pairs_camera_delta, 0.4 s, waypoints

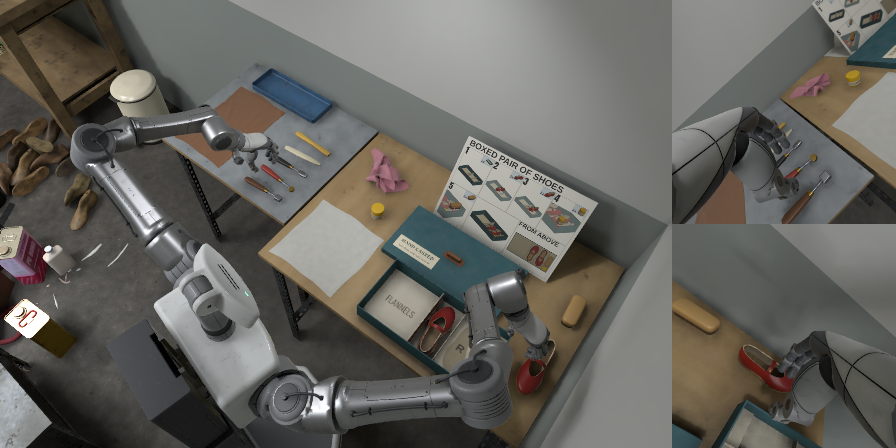R 501 310 1401, -2 51 86, 78 55 -30, 46, tips 13 19 134, 25 82 135, 7 81 135, -11 83 132. L -233 -194 1689, 5 54 84, -78 55 -31, 45, tips 14 -20 134, 25 -81 135, 6 -81 135, -11 -82 131. Base. Camera 1493, -4 -54 -84

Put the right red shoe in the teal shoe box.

R: position x=+78 y=+11 z=-15 rotation rx=-2.7 ry=+3.2 rz=-1.9 grip=+1 thumb thumb_x=+0 thumb_y=+0 thumb_z=+0 index index_x=+0 index_y=+0 index_z=+0 ring ring_x=+0 ring_y=+0 ring_z=+0 | L: position x=+0 y=+0 z=+0 grip=+1 thumb thumb_x=+0 thumb_y=+0 thumb_z=+0 index index_x=+0 index_y=+0 index_z=+0 middle middle_x=+0 middle_y=+0 middle_z=+0 ring ring_x=+0 ring_y=+0 ring_z=+0 | base forward=+0 left=+0 turn_left=+0.0
